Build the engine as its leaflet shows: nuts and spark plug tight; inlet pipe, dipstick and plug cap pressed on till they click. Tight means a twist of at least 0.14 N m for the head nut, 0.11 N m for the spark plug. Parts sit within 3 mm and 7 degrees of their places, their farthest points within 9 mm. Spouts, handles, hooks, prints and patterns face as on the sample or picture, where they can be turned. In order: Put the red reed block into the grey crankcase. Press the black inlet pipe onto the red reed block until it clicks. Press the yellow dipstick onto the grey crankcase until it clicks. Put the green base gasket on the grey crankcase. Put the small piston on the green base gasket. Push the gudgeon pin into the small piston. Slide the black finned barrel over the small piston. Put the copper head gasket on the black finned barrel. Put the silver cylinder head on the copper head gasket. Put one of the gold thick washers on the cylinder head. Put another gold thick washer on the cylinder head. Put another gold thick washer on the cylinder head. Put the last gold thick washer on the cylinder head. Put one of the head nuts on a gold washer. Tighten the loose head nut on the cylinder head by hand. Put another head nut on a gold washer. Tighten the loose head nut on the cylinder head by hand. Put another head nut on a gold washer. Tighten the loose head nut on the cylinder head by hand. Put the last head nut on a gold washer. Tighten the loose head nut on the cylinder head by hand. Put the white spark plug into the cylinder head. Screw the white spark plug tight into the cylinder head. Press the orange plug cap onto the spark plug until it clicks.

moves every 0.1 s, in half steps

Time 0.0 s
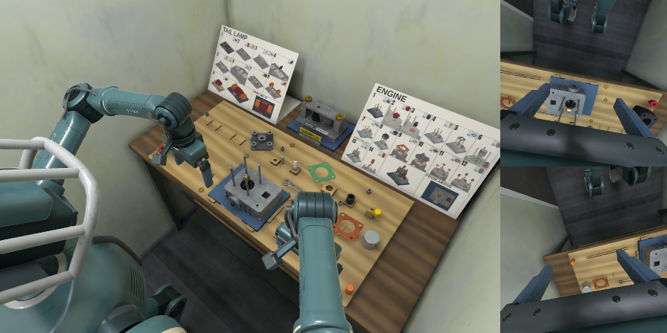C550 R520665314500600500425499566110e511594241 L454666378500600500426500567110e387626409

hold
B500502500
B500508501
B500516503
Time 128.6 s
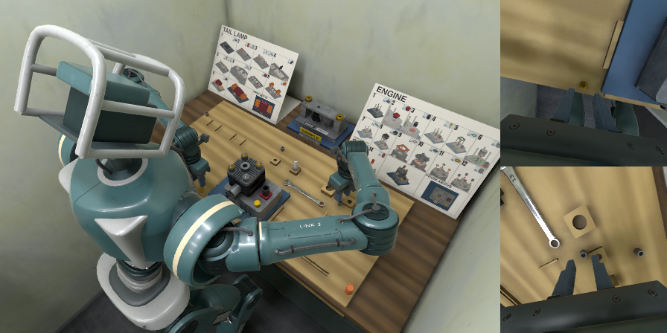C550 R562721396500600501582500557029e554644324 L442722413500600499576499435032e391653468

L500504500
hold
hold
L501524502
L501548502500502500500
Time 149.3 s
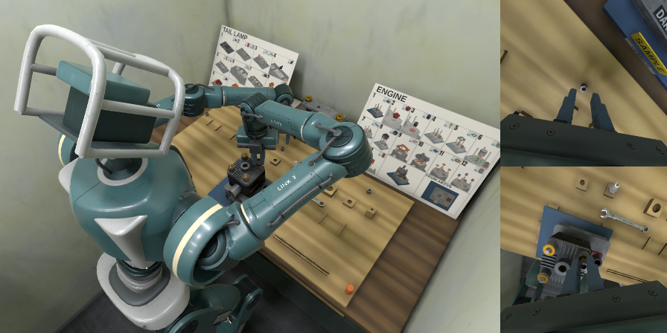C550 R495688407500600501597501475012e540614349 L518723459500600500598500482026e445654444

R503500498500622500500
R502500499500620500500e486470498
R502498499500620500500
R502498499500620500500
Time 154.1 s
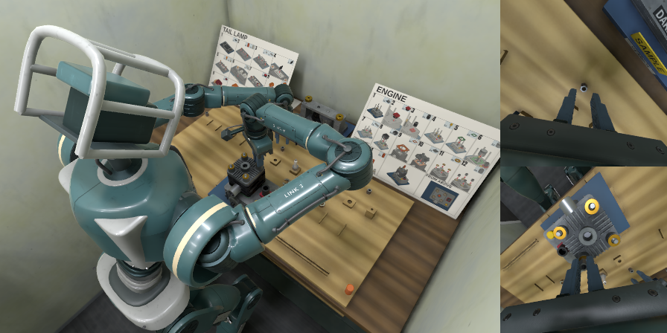C550 R495688407499600501467499594012e544625349 L518722459500600500598500482026e445654444

R503500500500622500500e493478500
R504500499500622500500
R503500498500622500500
R503500498500620500500
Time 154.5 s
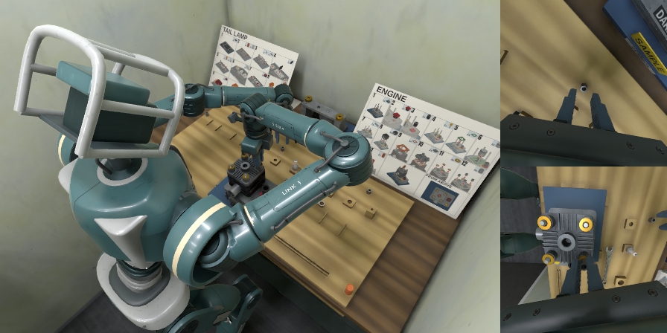C550 R495688407500600501550500586012e543621349 L518723459500600500598500482026e445654444

R503500498500620500500e493478497
R503500498500622500500
R503500498500622500500
R503500498500620500500e490474497
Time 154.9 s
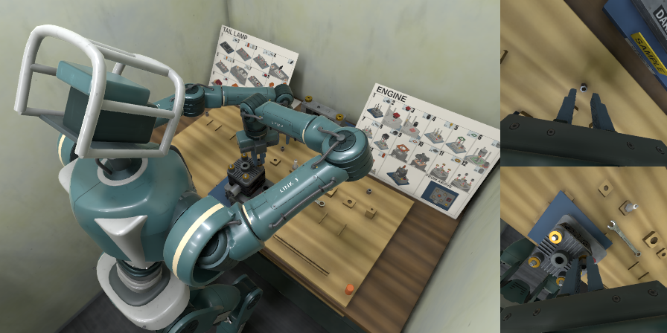C550 R495688407500600501598500519012e542617349 L518723459500600500598500482026e445654444

R503500498500622500500
R503500498500622500500
R503498498500622500500
R500498497500620500500e486470498
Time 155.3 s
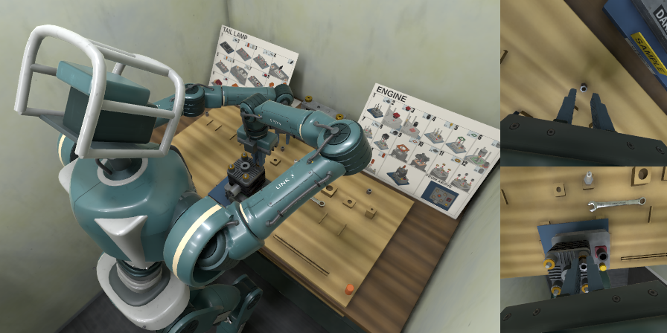C550 R495688407500600501578501437012e540612349 L518723459500600500598500482026e445654444

R502498499500620500500
R502498499500622500500
R502498499501622502500
R502498499501622502500e479466498
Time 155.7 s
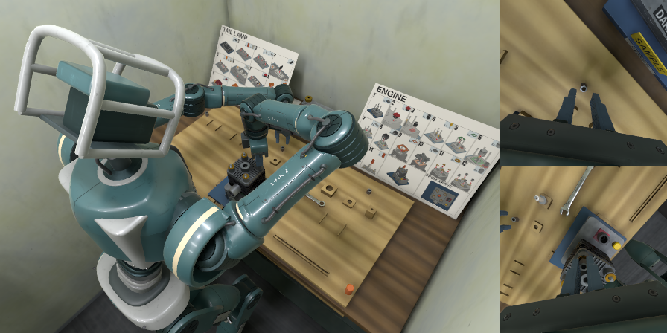C550 R495689407500600501502501400012e536607349 L518722459500600500598500482026e445654444

R502498499500620500500
R502498499500612500500
R500498500500574500500
hold
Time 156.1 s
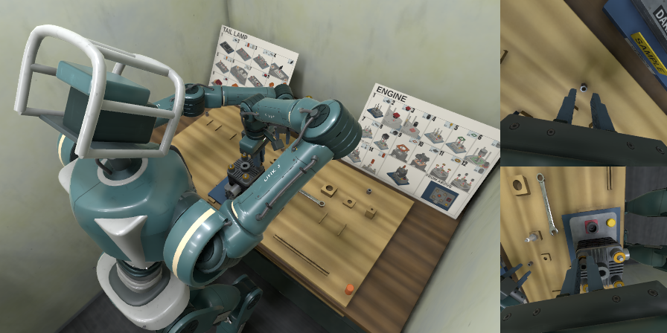C550 R495689407500600500442500418012e532601349 L518722459500600500598500482026e445654444

hold
R501498502500500500500
R501498502500494500510
R501498502500466500508
R500498500500432500500
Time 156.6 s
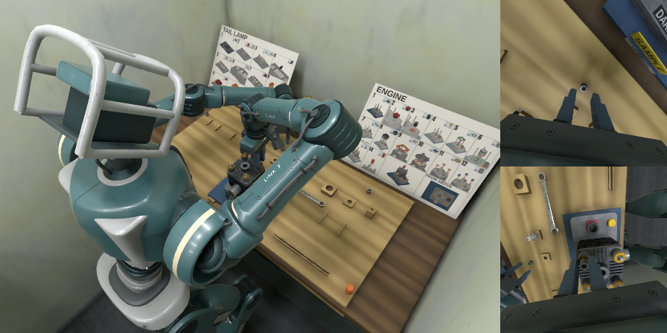C550 R495688407500600501450500414020e532601349 L518722459500600500598500482026e445654444

R500500497500402500500
R500502497500384500500
R500502500500376500500
R500500500499374498500e516526501
